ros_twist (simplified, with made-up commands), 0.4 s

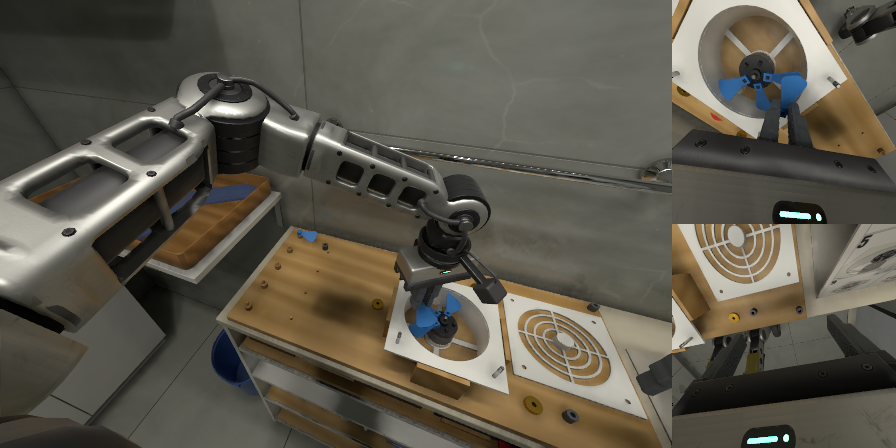R 369 -354 970, 0 0 -100, 0 -100 0, 110. L 424 -20 928, 1 1 -100, -55 83 0, 12. Base. Camera 120 30 1323, 73 27 -63, 35 -94 0

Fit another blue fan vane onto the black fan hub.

right_twist: {linear: {x: 0.000, y: 0.000, z: 0.000}, angular: {x: 0.00, y: 0.00, z: 0.00}}
right_gripper: {position: 0.110}
left_twist: {linear: {x: -0.029, y: -0.135, z: -0.061}, angular: {x: -0.01, y: 0.03, z: -0.33}}
left_gripper: {position: 0.009}
cmd_vel: {linear: {x: 0.000, y: 0.000}, angular: {z: 0.000}}
